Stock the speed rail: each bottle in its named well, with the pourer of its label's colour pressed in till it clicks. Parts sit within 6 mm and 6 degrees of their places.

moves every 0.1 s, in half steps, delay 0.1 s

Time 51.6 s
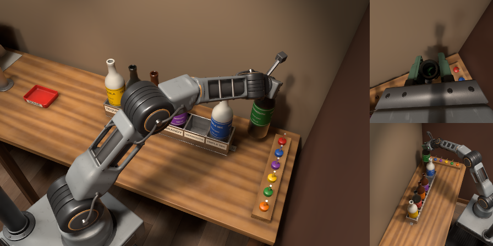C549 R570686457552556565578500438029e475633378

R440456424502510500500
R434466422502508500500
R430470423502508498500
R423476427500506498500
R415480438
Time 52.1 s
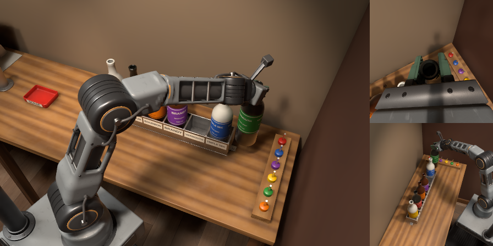C549 R554677437557555561573500432029e455619364

R407484458502496500500
R398486479502488500500
R394490507500480500500
R396492531500472498500
R408496557502466500500
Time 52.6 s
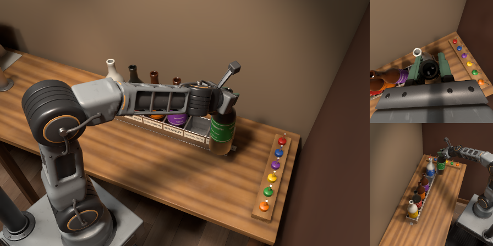C549 R525675431549556567581500442029e437615354

R421498572502464500500
R444502586500466500500
R464506593500470500500
R490510585500478500500
R507508568500486500500
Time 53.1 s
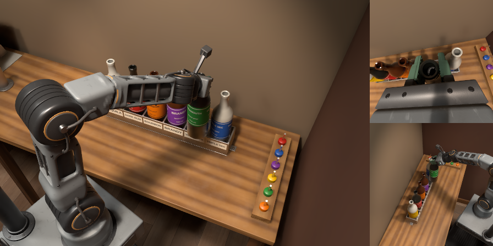C549 R513677453528555579594501466029e442616360

R511506543
R508502526
R503498510500498500500
R502496502
hold
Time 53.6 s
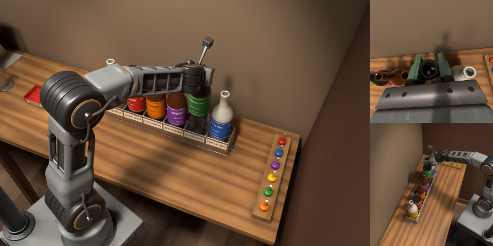C549 R514678460526555580595500469029e447618365

hold
hold
R498496498
hold
R496496496
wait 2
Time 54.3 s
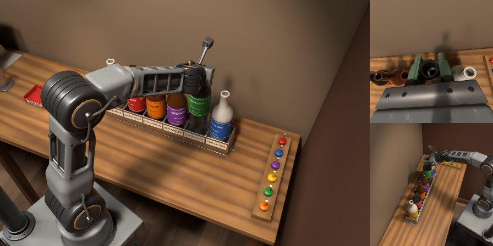C549 R514678460526555579595500469029e447617365

R500494498
hold
R500500498
R500508498498500500500
R502516498
R502518498
R500524498
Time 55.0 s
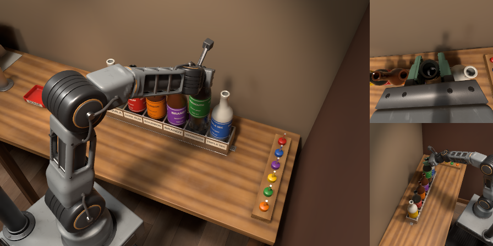C549 R515681460526555579595500469029e448618366

R498534496
R498544496
R498552498
R498552498
R498544496
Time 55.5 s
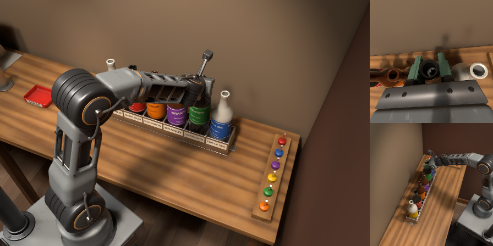C549 R515693460526555579595500469029e452620370

R498530496
R498518496
R496508498
R498500498
hold
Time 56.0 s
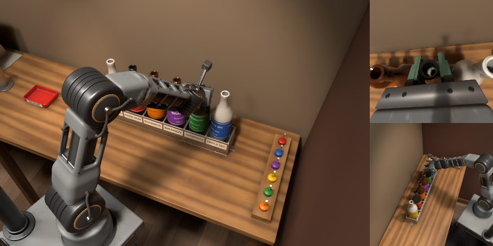C549 R514699460526556579595500469029e454621372

hold
R498502500500500500516
hold
R500500500
R500498498
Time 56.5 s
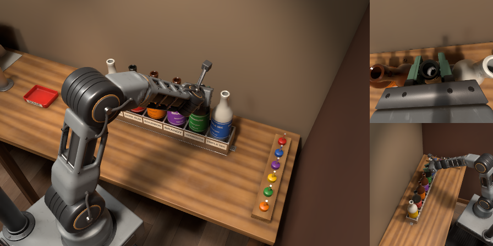C549 R514699460525556579595500469039e454621372

R500498496
R498498494
R495494482
R490490469
R488488445498504500500
